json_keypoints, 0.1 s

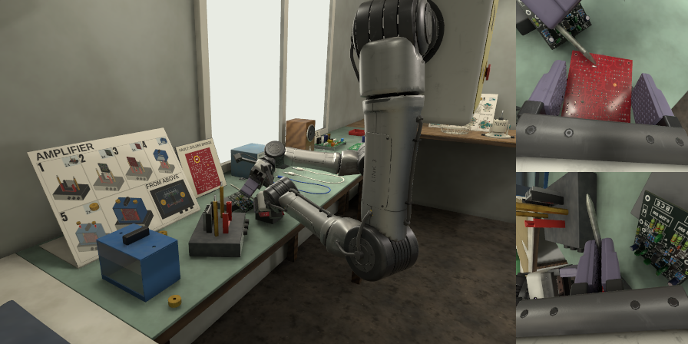R 500 1 823, 10 82 -56, 53 -52 -67, 5. L 409 6 797, 59 -62 -53, -72 -69 0, 75. Base. Camera -113 850 1209, 53 -79 -29, -83 -56 0
{"right": {"points": [487.8, -98.0, 889.7, 493.3, 7.4, 831.2, 506.6, -5.6, 814.4]}, "left": {"points": [338.5, 80.2, 860.1, 374.5, -26.5, 797.0, 443.3, 39.1, 797.0]}, "base": [0.0, 0.0, 0.000]}

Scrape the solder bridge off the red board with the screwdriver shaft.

{"right": {"points": [482.8, -94.1, 886.8, 490.1, 9.9, 826.6, 501.0, -0.6, 813.1]}, "left": {"points": [338.6, 79.9, 858.6, 378.1, -23.1, 795.0, 439.6, 35.6, 795.0]}, "base": [0.0, -0.1, 0.000]}
